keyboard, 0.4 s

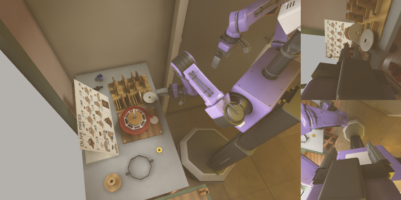R 350 653 627, 0 100 0, 70 0 71, 94. L 70 973 642, -97 24 -1, 24 97 4, 20. Base. Camera 1085, 2 86 52, 100 -2 0

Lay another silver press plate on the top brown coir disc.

L> d13 f25 w7 k1 e4 j9
